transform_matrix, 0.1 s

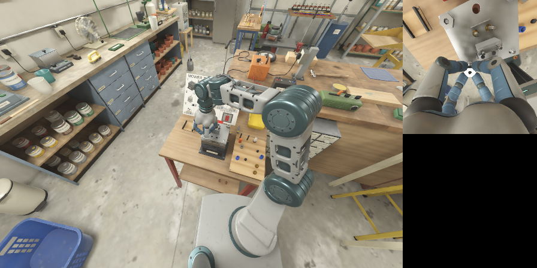R 447 226 192, 0 0 -100, -96 -26 0, 18, tips 0 -18 157, 18 0 157, 0 19 157, -19 0 157. Base. Camera 13 175 749, 60 10 -80, 16 -99 0
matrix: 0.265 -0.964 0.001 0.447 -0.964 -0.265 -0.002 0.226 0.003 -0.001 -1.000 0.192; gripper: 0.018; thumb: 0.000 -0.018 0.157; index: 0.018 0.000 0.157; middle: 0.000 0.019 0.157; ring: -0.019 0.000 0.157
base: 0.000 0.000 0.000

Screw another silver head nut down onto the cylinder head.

matrix: 0.264 -0.965 0.001 0.447 -0.965 -0.264 -0.002 0.226 0.002 -0.001 -1.000 0.190; gripper: 0.004; thumb: 0.000 -0.008 0.152; index: 0.001 0.000 0.148; middle: 0.000 0.003 0.148; ring: -0.003 0.000 0.148
